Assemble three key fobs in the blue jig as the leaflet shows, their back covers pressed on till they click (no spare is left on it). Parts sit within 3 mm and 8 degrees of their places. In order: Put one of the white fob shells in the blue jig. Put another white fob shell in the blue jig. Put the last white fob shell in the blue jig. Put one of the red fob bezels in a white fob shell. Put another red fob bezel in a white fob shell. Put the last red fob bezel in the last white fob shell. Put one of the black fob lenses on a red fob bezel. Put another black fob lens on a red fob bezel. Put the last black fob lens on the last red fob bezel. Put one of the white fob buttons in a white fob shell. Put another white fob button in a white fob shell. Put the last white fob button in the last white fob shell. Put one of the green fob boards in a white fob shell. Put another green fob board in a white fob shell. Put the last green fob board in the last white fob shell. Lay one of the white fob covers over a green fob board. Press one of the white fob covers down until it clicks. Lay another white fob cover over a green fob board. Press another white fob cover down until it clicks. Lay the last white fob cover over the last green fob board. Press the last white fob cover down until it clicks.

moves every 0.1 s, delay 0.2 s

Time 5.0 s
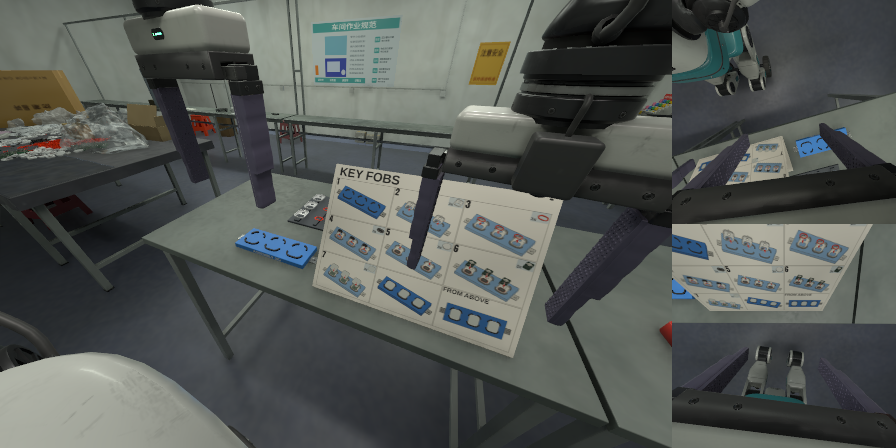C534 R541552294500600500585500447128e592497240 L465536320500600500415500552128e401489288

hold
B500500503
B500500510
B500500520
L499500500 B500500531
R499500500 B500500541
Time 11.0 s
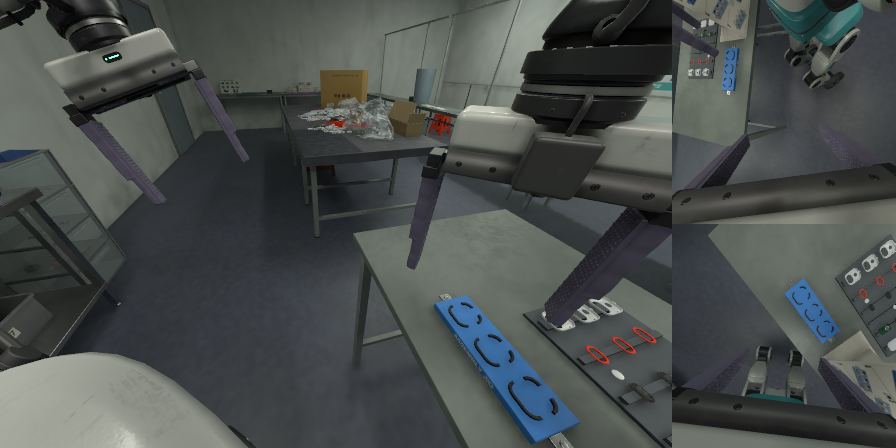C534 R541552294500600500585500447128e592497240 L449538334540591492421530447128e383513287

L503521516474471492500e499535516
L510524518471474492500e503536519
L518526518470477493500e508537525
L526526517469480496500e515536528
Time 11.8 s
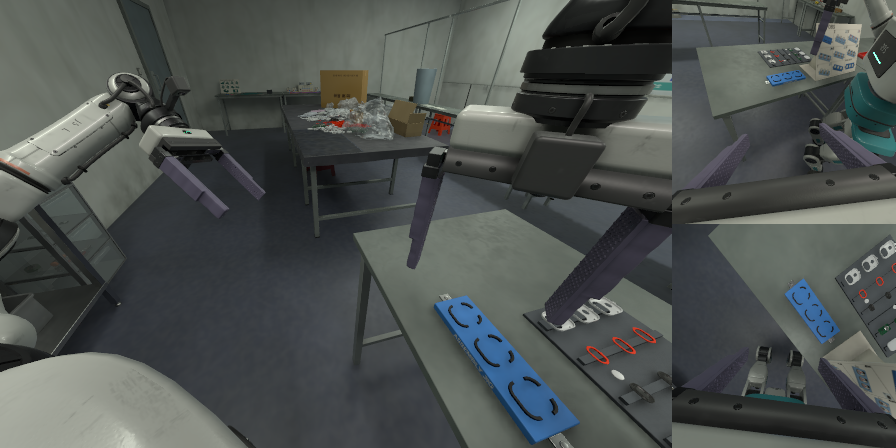C534 R541552294500600500585500447128e592497240 L459558348570564470487469406128e387544304

L550513505473490514500e537503530
L551510503476490517500e540497529
L550507501480490520500e540490525
L547505500483489522500e540484522
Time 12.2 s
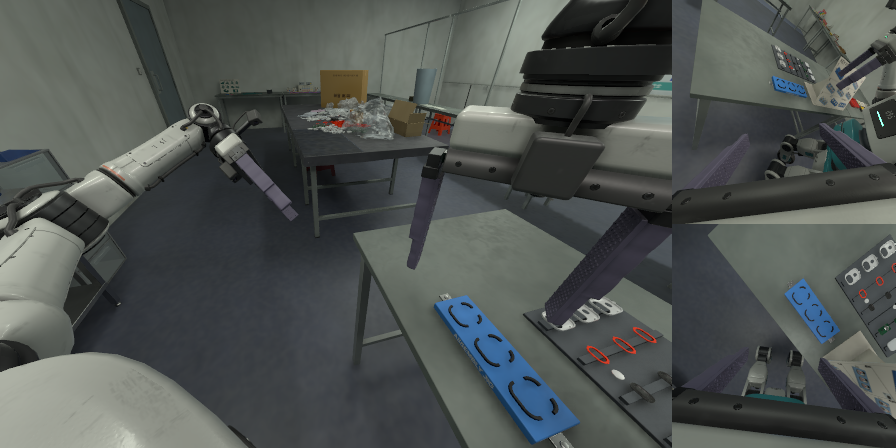C534 R541552294500600500585500447128e592497240 L480565352568557454511430430128e402549319

Re500499500 L543502500487489523500e540477518
L540502501493491521500e540474514
L538502505502496515500e539473510
L534503511509500509500e536473506
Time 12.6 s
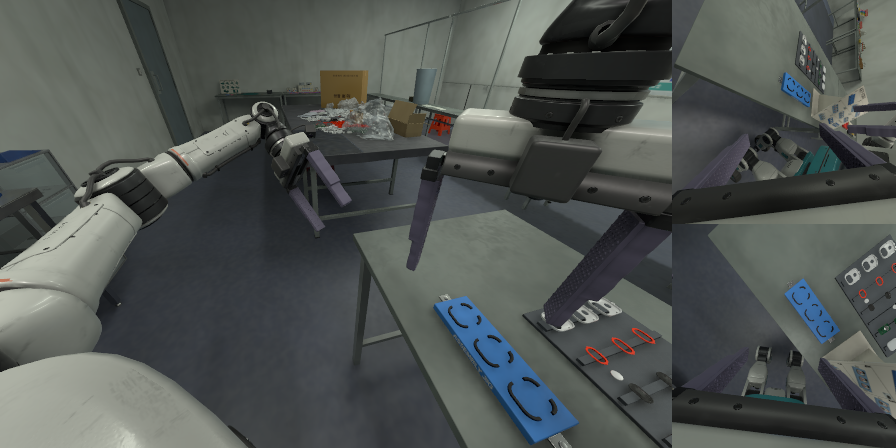C534 R541553294500600500585500447128e592497240 L502568352555564447546423455128e421542329

L528503515512501507500e531474502
L521502517513501508500e530473499
L516499519514500509500e527472496
L510496522513498509500e525474494
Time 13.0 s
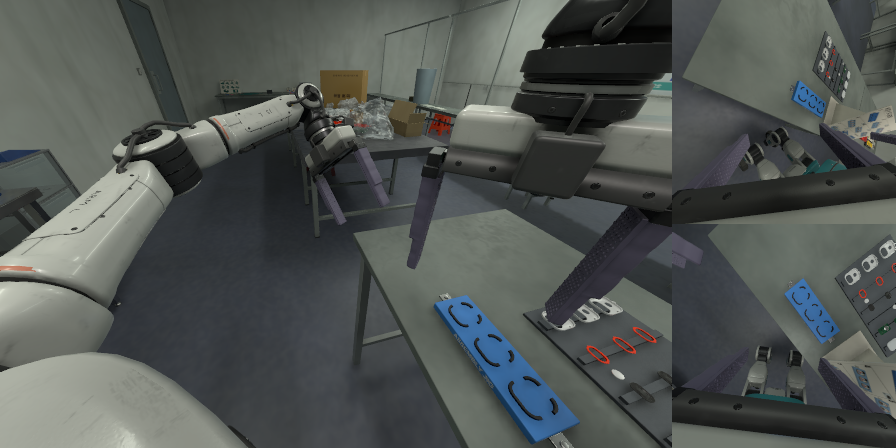C534 R541552294500600500585500447128e592497240 L517568357544578455560437450128e438530332

L499496526512494512500e522477493
L486497529510488515500e517481493
L476495530508483516500e513484493
L471492528507481516500e511486493
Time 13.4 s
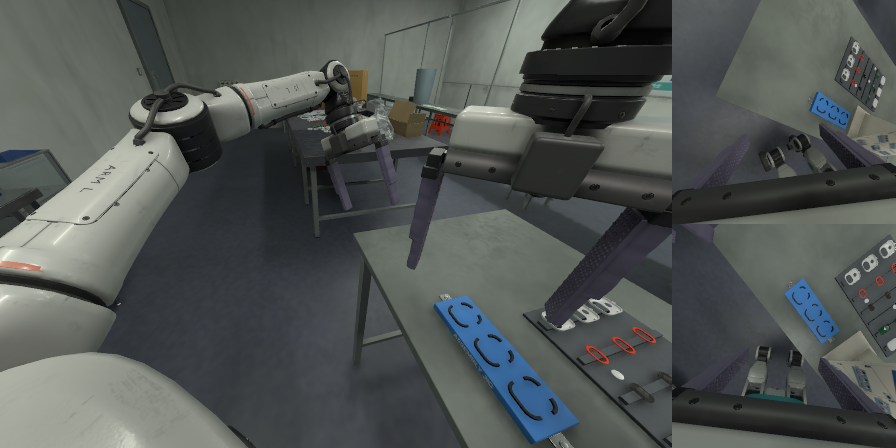C534 R541552294500600500585500447128e592497240 L520567366531591472570459442128e450518330

L472489524507482515500e510487493
L475488521507484512500e509489495
L478488517506487510500
L482489513505489508500
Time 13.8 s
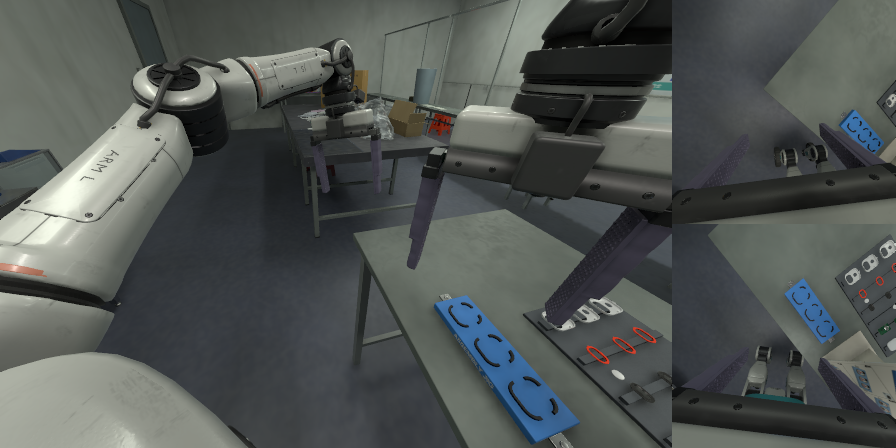C534 R541552294500600500585500447128e592497240 L509564379513599489591484461128e456512327

L486490509504492506500
L491493506503494504500
L495497504502497502500
hold
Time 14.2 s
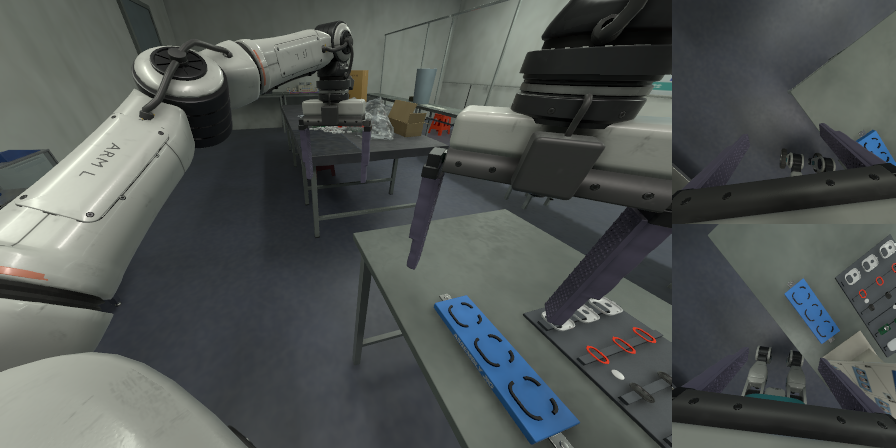C534 R541552294500600500585500447128e592497240 L500559385502600498597498477128e458509325

L500500500
hold
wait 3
B499500498
B499500491
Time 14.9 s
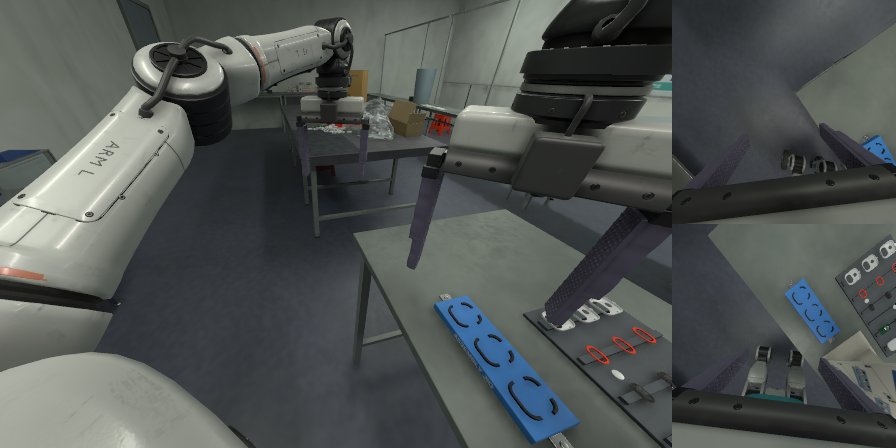C534 R541552294500600500585500447128e592497240 L499558386500600500598500480128e459508325

B500500482
B500500473
L501500500 B500500464
B500500456
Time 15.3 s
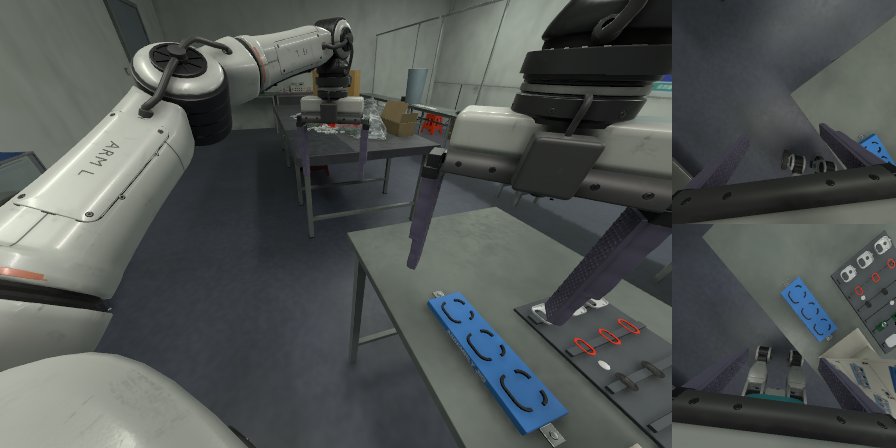C534 R541552294500600500585500447128e592497241 L499558386500600500598500480128e458508325

R501500499 L502500500 B500500449
B500500443
B500500437
B500500432
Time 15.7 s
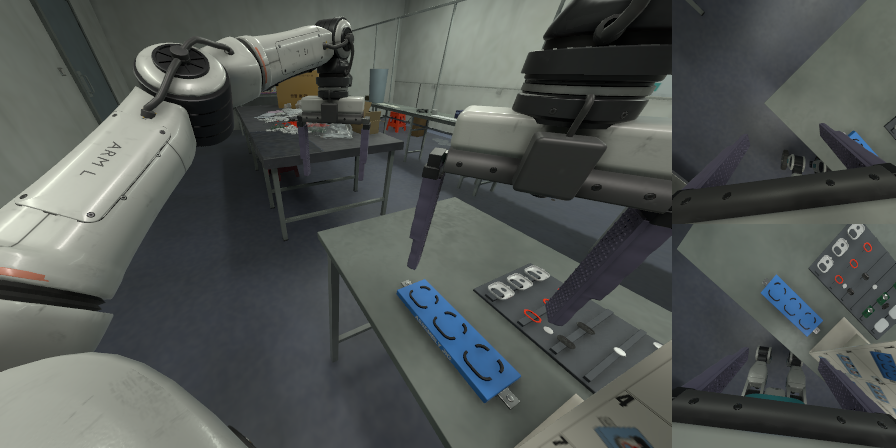C534 R541552293500600500585500447128e592497242 L500558386500600500598500480128e457509324

B500500428
B500500425
B500500422
L501499500 B500500421
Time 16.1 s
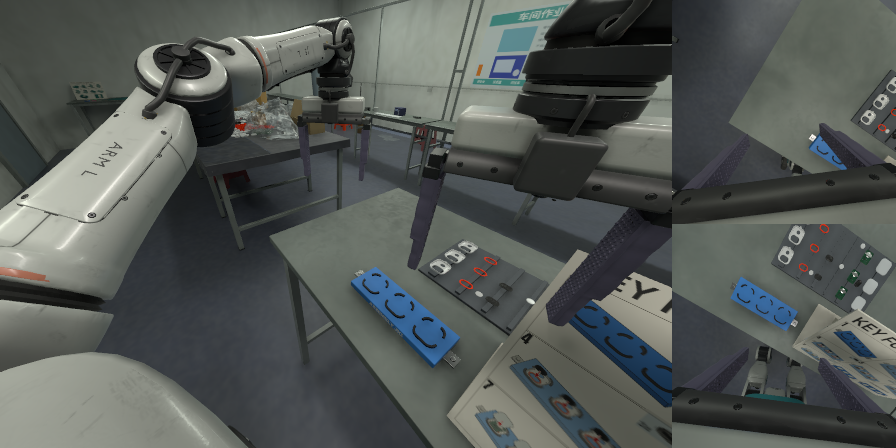C534 R541552293500600500585500447128e592497243 L500558386500600500598500480128e456509324

B500500421
B500500422
B500500423
B500500426
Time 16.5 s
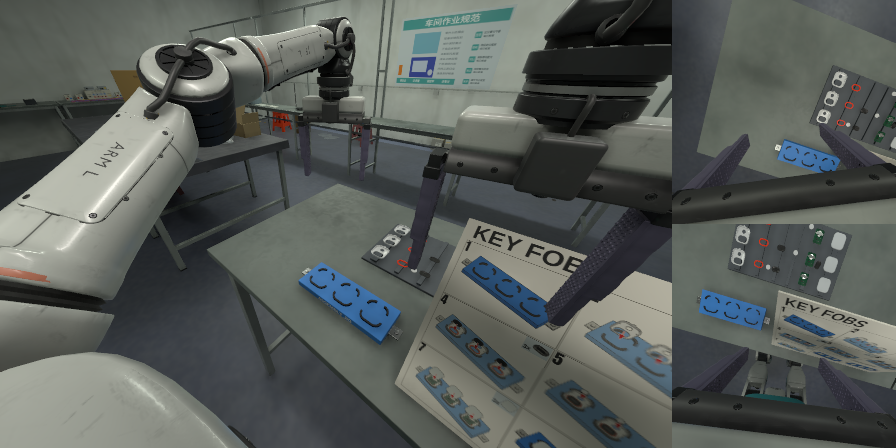C534 R541552293500600500585500447128e592497243 L500558386500600500598500480128e457509324

B500500431
L499500500 B500500436
B500500441
B500500447
